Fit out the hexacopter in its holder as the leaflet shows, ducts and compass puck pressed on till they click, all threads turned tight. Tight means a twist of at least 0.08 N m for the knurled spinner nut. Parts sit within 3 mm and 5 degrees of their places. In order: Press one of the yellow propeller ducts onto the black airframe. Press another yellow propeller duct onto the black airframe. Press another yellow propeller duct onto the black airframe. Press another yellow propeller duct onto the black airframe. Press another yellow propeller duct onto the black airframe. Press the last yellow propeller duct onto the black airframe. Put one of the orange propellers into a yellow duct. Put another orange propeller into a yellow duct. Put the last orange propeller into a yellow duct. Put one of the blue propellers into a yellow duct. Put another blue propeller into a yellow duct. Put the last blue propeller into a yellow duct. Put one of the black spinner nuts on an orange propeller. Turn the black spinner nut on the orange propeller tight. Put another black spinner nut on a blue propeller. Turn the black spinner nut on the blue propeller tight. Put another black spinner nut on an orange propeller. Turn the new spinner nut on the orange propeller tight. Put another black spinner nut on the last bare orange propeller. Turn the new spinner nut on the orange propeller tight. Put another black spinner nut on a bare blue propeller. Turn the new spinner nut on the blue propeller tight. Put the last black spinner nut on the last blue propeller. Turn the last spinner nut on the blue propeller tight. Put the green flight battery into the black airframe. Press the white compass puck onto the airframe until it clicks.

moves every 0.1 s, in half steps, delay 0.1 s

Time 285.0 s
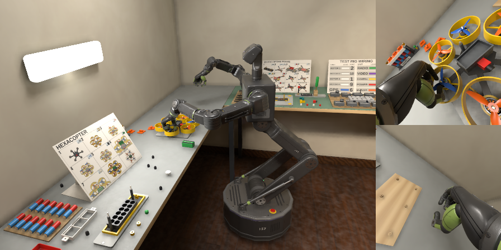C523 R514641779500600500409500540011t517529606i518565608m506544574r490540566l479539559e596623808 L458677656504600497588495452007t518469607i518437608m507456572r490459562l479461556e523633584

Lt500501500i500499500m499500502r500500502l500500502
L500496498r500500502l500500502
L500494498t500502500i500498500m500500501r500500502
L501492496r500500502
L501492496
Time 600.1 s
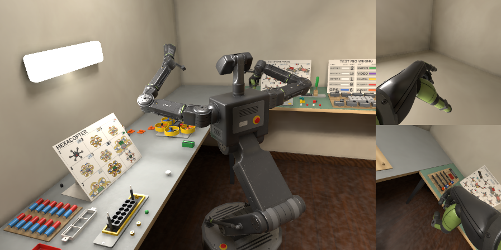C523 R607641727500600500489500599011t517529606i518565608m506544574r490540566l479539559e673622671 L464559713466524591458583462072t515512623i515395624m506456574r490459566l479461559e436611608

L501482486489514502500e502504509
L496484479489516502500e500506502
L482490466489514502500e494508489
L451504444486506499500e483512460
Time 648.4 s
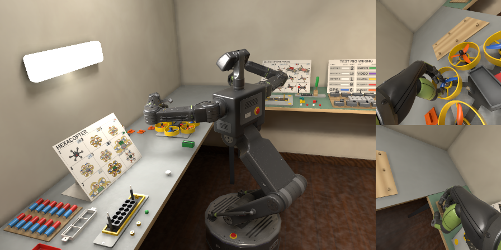C523 R576641762500600500463500593011t517529606i518565608m506544574r490540566l479539559e656622725 L450671702502600507472507404019t515468624i524432627m506438625r490460566l478461559e443627600

L523498488i499508498
L525500488i499506498
L514500499i500501500m500508498
L500498512i500498501m500509497
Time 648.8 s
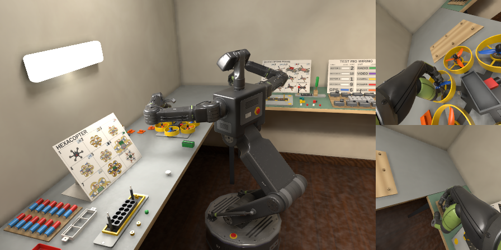C523 R577641762500600500463500593011t517529606i518565608m506544574r490540566l479539559e656622725 L454671700502600507472507404017t515468624i524441624m507432627r490460566l478461559e443627599

L485498515m500508497e502494523
L475498512m500506498
L481498505i500499500
Lm500501500
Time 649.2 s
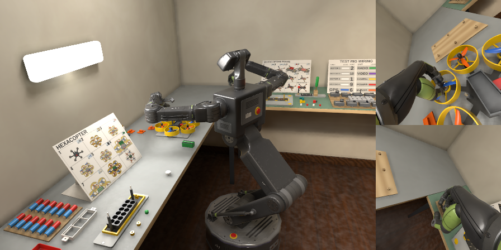C523 R577641762500600500463500593011t517529606i518565608m506544574r490540566l479539559e655622725 L451671704502600506472507404014t515468624i524439625m506441624r490460566l478461559e443626602

Lm500497501
hold
Lm500497501
L513498498
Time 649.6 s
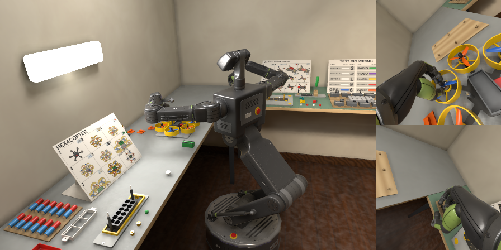C523 R577641762500600500463500593011t517529606i518565608m506544574r490540566l479539559e655622725 L451671703502600507472507404015t515468624i524438625m506439625r490460566l478461559e443626603

L525498499
L519498506
L505498515
L493498513
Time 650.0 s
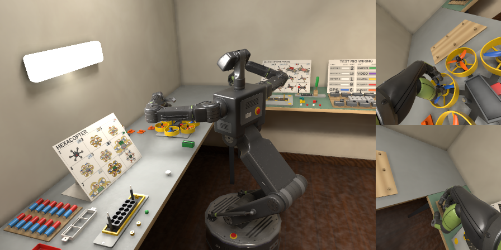C523 R577641762500600500463500593011t517529606i518565608m506544574r490540566l479539559e655622725 L454671705502600507472507404016t515469625i524438625m506438625r490460566l478461559e443626603

L485498505
L481498505t498496499
L480498507t496495499
L478498500
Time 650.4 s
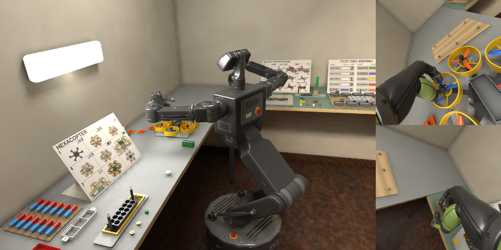C523 R577641762500600500463500593011t517529606i518565608m506544574r490540566l479539559e655622725 L451671706502600506472506404021t518473625i524438625m506438625r490460566l478461559e443626606

L475498491t496492498
L478500478t499496499
L483500470t501500500
L498498477t501502500
